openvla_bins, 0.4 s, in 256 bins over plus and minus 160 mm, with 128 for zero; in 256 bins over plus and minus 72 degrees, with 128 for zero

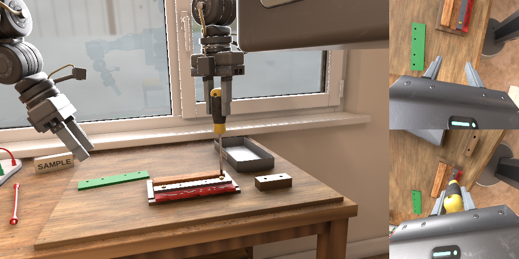R 52 -45 620, 5 97 23, 73 12 -67, 33. L -229 42 586, 52 81 29, 20 21 -96, 56. Camera 1048, -5 -97 -23

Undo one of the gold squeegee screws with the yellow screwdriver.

127 128 130 131 188 142 3 128 128 128 128 128 128 129
